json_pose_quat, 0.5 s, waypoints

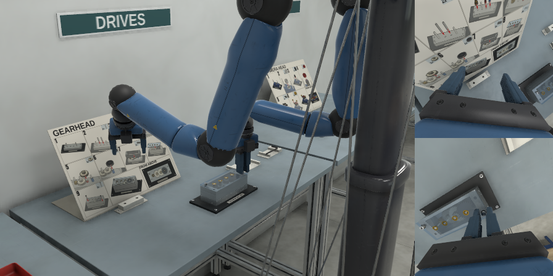R 369 -117 81, -1 0 -100, -31 -95 0, 16. L 587 193 194, 37 -33 -87, -67 -74 0, 80. Base. Camera -438 994 677, 62 -71 -33, -76 -65 -1
{"right": {"position": [0.369, -0.117, 0.081], "rotation": [0.000, 0.988, -0.156, -0.003], "gripper": 0.016}, "left": {"position": [0.587, 0.193, 0.194], "rotation": [0.092, 0.902, -0.346, 0.243], "gripper": 0.080}, "base": [0.000, 0.000, 0.000]}

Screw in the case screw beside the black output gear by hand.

{"right": {"gripper": 0.000}, "left": {"position": [0.587, 0.194, 0.194]}}
